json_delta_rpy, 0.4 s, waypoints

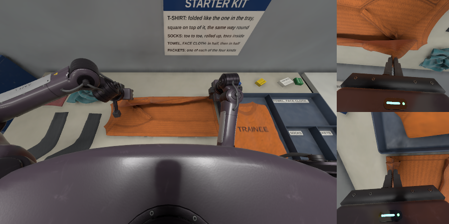R 521 -269 65, 26 0 -97, -97 0 -26, 4. L 462 219 153, 48 0 -88, -1 100 0, 4. Base. Head 0 63. Camera 118 1 651, 45 0 -89, 0 -100 0

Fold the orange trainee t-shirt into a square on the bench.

{"right": {"position": {"x": -20.2, "y": -0.1, "z": -9.0}, "rotation": {"roll": -0.1, "pitch": -6.8, "yaw": 0.0}, "grip": 0.00}, "left": {"position": {"x": -61.5, "y": -1.1, "z": -38.0}, "rotation": {"roll": -0.1, "pitch": -1.3, "yaw": 0.0}, "grip": 0.05}, "base": {"forward": 0.2, "left": 0.0, "turn_left": 0.0}, "head": {"pan": 0.1, "tilt": 0.0}}
